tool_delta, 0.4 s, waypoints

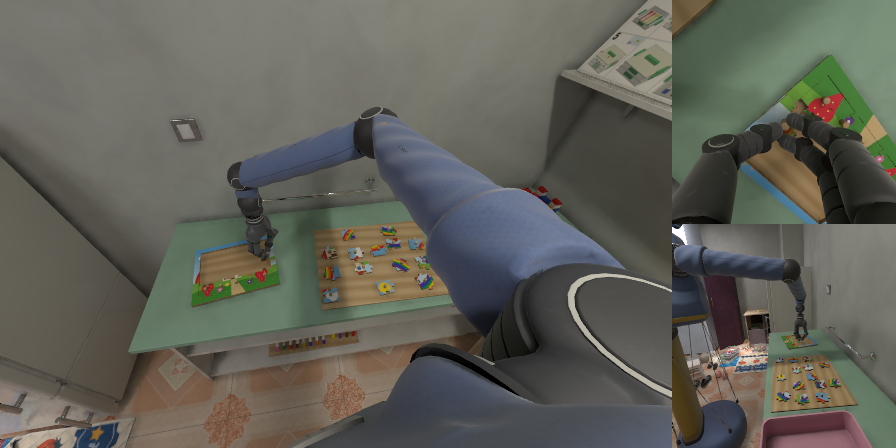R -285 822 659, 0 100 1, -46 1 -89, 0, tips 0 -13 176, 15 12 178, -15 4 176. Base. Head -31 45. Camera 900, 0 71 70, 100 0 0

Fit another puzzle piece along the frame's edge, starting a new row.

R484525514499499499500t500507497i500490496m500500500 B500500500
